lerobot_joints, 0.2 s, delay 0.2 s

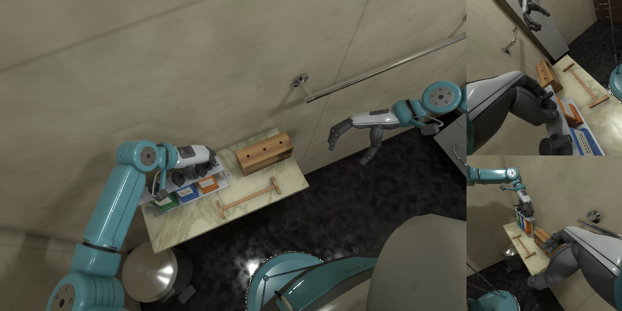R joints 50 82 -72 116 126 -36 -16, 344 -235 191, -34 55 -77, 85 52 0, 66, tips 15 6 124, 21 87 125, 4 88 125. L joints 63 34 -65 81 92 -65 -51, 498 119 143, 0 0 -100, -7 100 0, 28, tips 22 -24 124, 21 -69 125, 3 -67 125. Torso joints 375. Base. Camera 192 111 859, 39 -11 -92, -44 -90 -7
{"right_j1.pos": 50.4, "right_j2.pos": 82.5, "right_j3.pos": -71.8, "right_j4.pos": 116.4, "right_j5.pos": 125.6, "right_j6.pos": -35.9, "right_j7.pos": -16.1, "right_grip.pos": 69, "right_thumb_x.pos": 14.9, "right_thumb_y.pos": 6.1, "right_thumb_z.pos": 124.4, "right_index_x.pos": 21.4, "right_index_y.pos": 87.3, "right_index_z.pos": 125.3, "right_middle_x.pos": 4.0, "right_middle_y.pos": 87.7, "right_middle_z.pos": 125.1, "left_j1.pos": 62.7, "left_j2.pos": 34.2, "left_j3.pos": -65.4, "left_j4.pos": 81.2, "left_j5.pos": 91.5, "left_j6.pos": -65.5, "left_j7.pos": -50.6, "left_grip.pos": 30, "left_thumb_x.pos": 21.6, "left_thumb_y.pos": -24.3, "left_thumb_z.pos": 124.4, "left_index_x.pos": 20.5, "left_index_y.pos": -68.6, "left_index_z.pos": 124.9, "left_middle_x.pos": 2.7, "left_middle_y.pos": -67.0, "left_middle_z.pos": 125.1, "t1.pos": 375.3, "forward.pos": 0.0, "left.pos": 0.0, "turn_left.pos": 0.0}

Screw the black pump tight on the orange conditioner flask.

{"right_j1.pos": 50.4, "right_j2.pos": 82.5, "right_j3.pos": -71.8, "right_j4.pos": 116.5, "right_j5.pos": 125.5, "right_j6.pos": -35.8, "right_j7.pos": -16.0, "right_grip.pos": 69, "right_thumb_x.pos": 14.9, "right_thumb_y.pos": 5.9, "right_thumb_z.pos": 124.3, "right_index_x.pos": 21.3, "right_index_y.pos": 87.1, "right_index_z.pos": 125.2, "right_middle_x.pos": 4.0, "right_middle_y.pos": 87.9, "right_middle_z.pos": 125.1, "left_j1.pos": 65.5, "left_j2.pos": 37.3, "left_j3.pos": -63.4, "left_j4.pos": 87.0, "left_j5.pos": 92.4, "left_j6.pos": -68.6, "left_j7.pos": -44.0, "left_grip.pos": 47, "left_thumb_x.pos": 16.1, "left_thumb_y.pos": -16.4, "left_thumb_z.pos": 124.5, "left_index_x.pos": 20.5, "left_index_y.pos": -75.9, "left_index_z.pos": 124.9, "left_middle_x.pos": 3.2, "left_middle_y.pos": -77.1, "left_middle_z.pos": 125.1, "t1.pos": 375.3, "forward.pos": 0.2, "left.pos": 0.2, "turn_left.pos": 0.0}
